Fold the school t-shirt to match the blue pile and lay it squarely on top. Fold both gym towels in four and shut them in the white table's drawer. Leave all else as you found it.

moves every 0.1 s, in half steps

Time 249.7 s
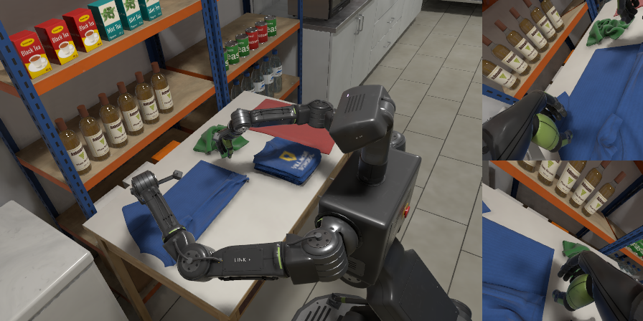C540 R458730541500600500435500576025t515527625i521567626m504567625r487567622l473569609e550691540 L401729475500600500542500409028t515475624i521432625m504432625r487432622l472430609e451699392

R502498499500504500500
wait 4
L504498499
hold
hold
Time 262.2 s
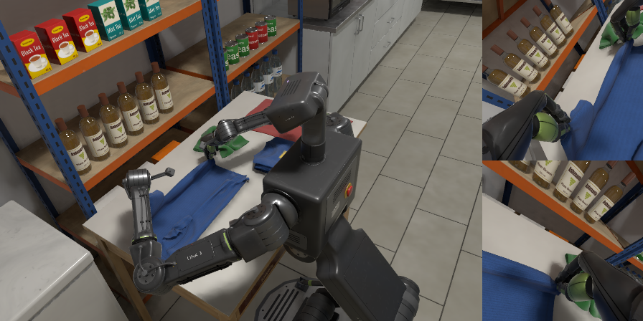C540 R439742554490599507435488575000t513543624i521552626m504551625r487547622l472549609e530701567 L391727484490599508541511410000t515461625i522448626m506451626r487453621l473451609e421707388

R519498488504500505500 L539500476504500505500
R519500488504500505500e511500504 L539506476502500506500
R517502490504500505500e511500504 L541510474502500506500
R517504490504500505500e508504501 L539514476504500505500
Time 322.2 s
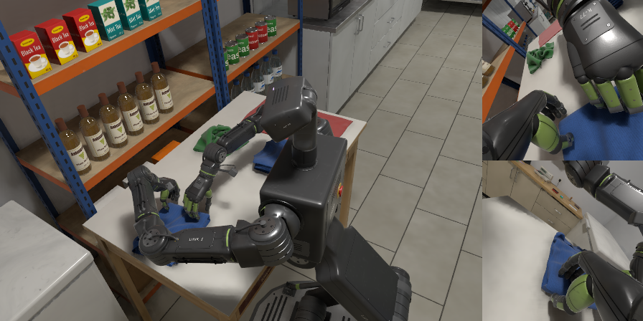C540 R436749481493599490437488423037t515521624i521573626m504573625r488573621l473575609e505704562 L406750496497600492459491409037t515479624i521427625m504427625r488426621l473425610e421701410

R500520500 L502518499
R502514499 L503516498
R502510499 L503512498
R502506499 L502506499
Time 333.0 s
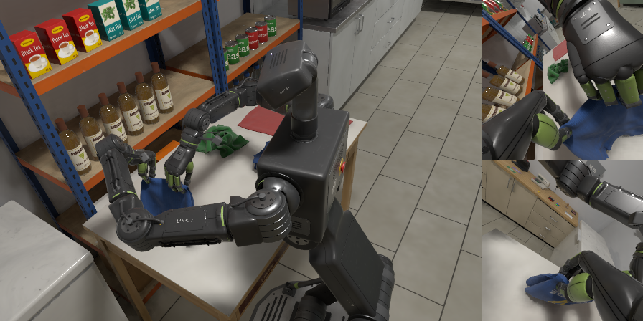C540 R430703469495600495438493422004t514542624i522561625m505561625r487556621l472557610e489670553 L400704484498600497460496409002t516469624i521453625m507452626r488453622l472451609e418670398

R496460488506498498500 L496458488505498496500
R497458492506498498500 L497456490505498496500
R501456494505498496500 L498458491506498498500
R502454499506496498500 L500456493506496498500e498482491
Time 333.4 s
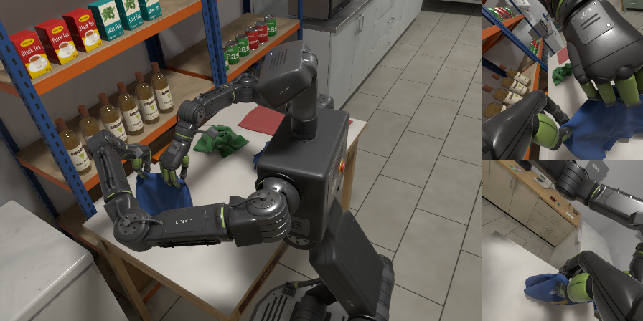C540 R429695467497600499439497421004t515542624i522561625m505561625r487556621l472557610e485664550 L398696482500600501461501408002t516469624i521453625m507452626r488453622l472451609e418667396

R502450503508492497500e489460488 L498450494508490497500e497476490
R503446510509488496500 L498446494509484496500
R502444516512482496500 L496444491512478496500
R503446520513478498500 L493448490512474496500
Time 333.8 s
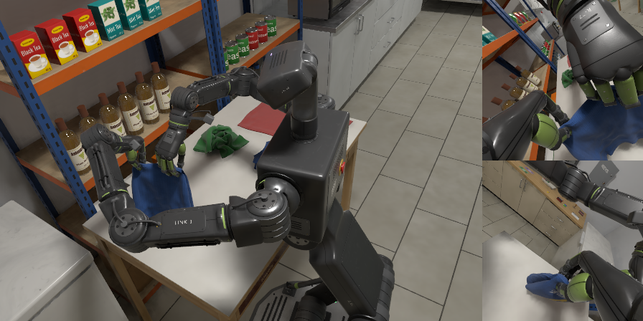C540 R429684470499600505446504416004t515542624i522561625m505561625r487556621l472557610e483655548 L397685481503600507472508404002t516469624i521453625m508452626r488452622l472451609e418663392

R502456523513476498500 L493456490512472496500t504465485
R500466527513476498500 L494466492513472498500
R498478531513476500500 L493476498514470499500
R498482537513476500500 L494482502514470499500
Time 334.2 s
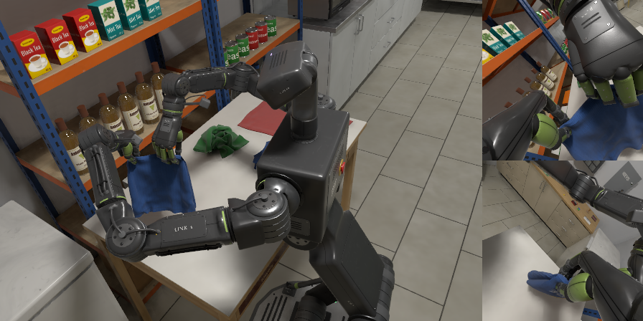C540 R429677476498599515462513408003t515542624i522561625m505561624r487556621l472557610e482651546 L395678480502598518493518402002t515469624i522452625m508451627r488452622l472452609e418663384

R498488544513476500500 L495488506512470499500
R497490550511474502500 L496490511513468500500
R494490555512474503500 L496492515511468502500
R492492556512474503500 L498492517511468502500
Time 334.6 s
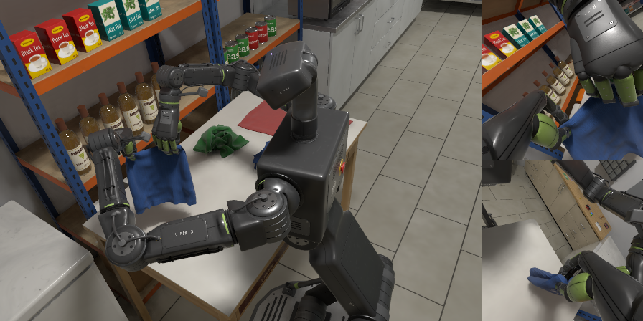C540 R427675486493597523480521404003t516542624i522561625m505561624r487556621l472557610e483650547 L393676482497596526516526405002t515468624i522452625m508451627r488452622l472452609e419664380

R491492554511474504500 L499490518511468502500e501494494
R491494554511474504500 L499494518511468504500e501492494
R490496550509476506500 L499494516511470504500
R489498548509476506500 L501498514510470503500
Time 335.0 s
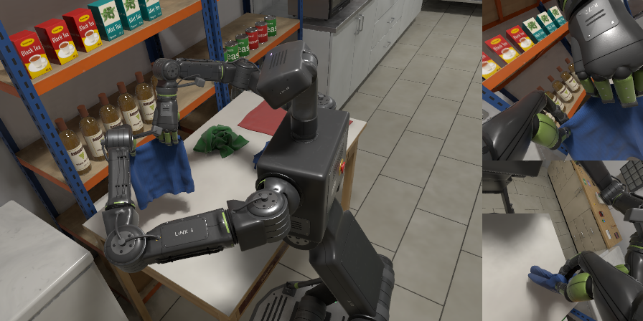C540 R424674498485595528498528404003t517543624i522561625m505561624r487556621l472557610e484649549 L392675486488594532537534414002t514468624i522452625m508451627r488452622l472452609e419663379

R487498545508476507500 L500498513508472504500
R487498542508478507500 L500498513508472504500
R487498540506480505500 L500498513506474505500
R486498538506480505500 L501498512506474505500t506466485
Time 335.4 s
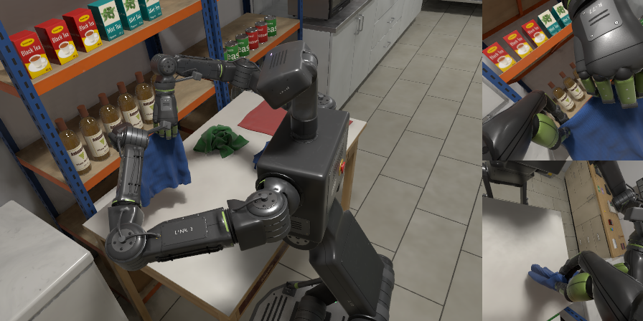C540 R420674507476593529513533406003t517543624i522561625m505561624r487556621l472557610e484649549 L391675489479592534552540425001t513468624i522452625m508450627r488452622l472452609e419664381

R485498536505480506500 L501498512506476505500
R486498535505480506500e503494500 L501498512505476504500
R487498532505482506500 L501498512505478504500
R486498531503484508500 L501498512504480505500m497513492
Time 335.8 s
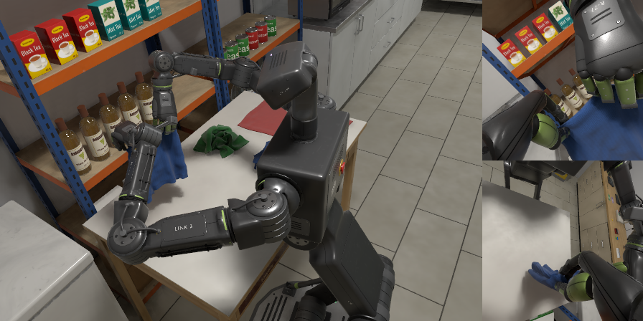C540 R416674515468590528525537411003t518543624i522561625m505561624r487556621l472557610e485649549 L391675492470589534564545437001t512467623i522452625m508450627r488452622l472452609e418665386

R486498528502486506500 L503498510504482505500
R486498525504486505500 L502498509504482505500e498494524
R488498521502486503500 L500500507502484503500e499498526
R492498519501488504500 L500498507502486503500
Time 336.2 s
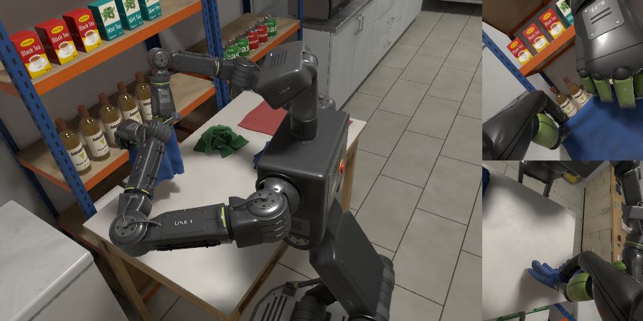C540 R412674520462589526534539414003t518543624i522561625m505561624r487556621l472557610e484648549 L390675494463588531570548447001t512467623i522452625m505450627r488452622l472452609e418665392

R492498516501490504500 L502498506502488503500
R494498515501492504500 L502498503502488503500
R496498508 L501498502
L502498499
